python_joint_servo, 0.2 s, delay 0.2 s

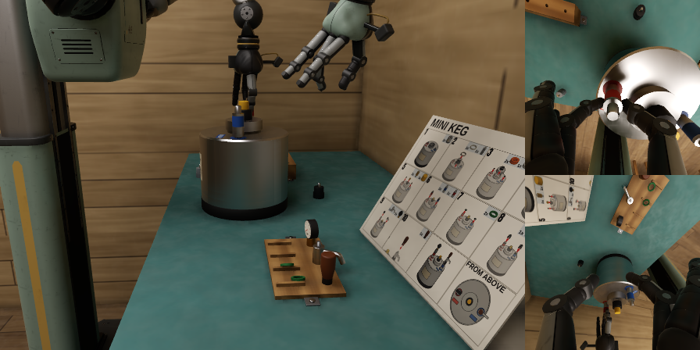R joints 127 37 -129 89 -69 46 -73, 548 -233 341, -17 27 -95, -85 -53 0, 39, tips 0 -29 145, 23 102 129, 0 27 147, -23 100 131. L joints 123 29 -118 129 -63 15 -73, 400 116 257, 0 0 -100, 17 -99 0, 21, tips 0 21 144, 23 -86 142, 0 -18 146, -23 -88 141. Torso joints 724. Base. Camera 355 -1030 388, 7 96 -28, 100 -7 0
right.servo_j([2.210, 0.642, -2.254, 1.546, -1.212, 0.811, -1.266])
right.gripper.move(0.039)
right.move_thumb(0.000, -0.029, 0.145)
right.move_index(0.023, 0.102, 0.129)
right.move_middle(0.000, 0.027, 0.147)
right.move_ring(-0.023, 0.100, 0.131)
left.servo_j([2.138, 0.497, -2.056, 2.257, -1.107, 0.262, -1.273])
left.gripper.move(0.021)
left.move_thumb(0.000, 0.021, 0.144)
left.move_index(0.023, -0.086, 0.142)
left.move_middle(0.000, -0.018, 0.146)
left.move_ring(-0.023, -0.088, 0.141)
torso.move(0.724)
base.move(0.000, 0.000, 0.000)

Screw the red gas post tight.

right.servo_j([2.210, 0.641, -2.255, 1.544, -1.212, 0.812, -1.267])
right.gripper.move(0.038)
right.move_index(0.023, 0.102, 0.130)
right.move_ring(-0.023, 0.103, 0.128)
left.servo_j([2.187, 0.474, -2.113, 2.260, -1.048, 0.266, -2.065])
left.gripper.move(0.006)
left.move_thumb(0.000, 0.007, 0.140)
left.move_index(0.023, -0.082, 0.144)
left.move_middle(0.000, 0.003, 0.137)
left.move_ring(-0.023, -0.087, 0.141)
